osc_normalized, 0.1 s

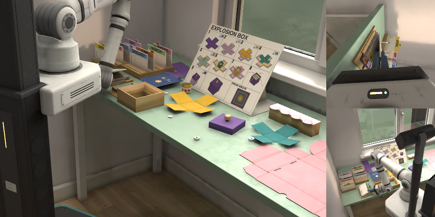R 477 128 20, 76 60 -25, 12 25 96, 3. Base. Camera -1118 -1030 713, 81 43 -40, 47 -88 3

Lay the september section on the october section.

[0.000, 0.000, 0.000, 0.000, 0.000, 0.000, 0.64, 0.000, 0.000, 0.000]
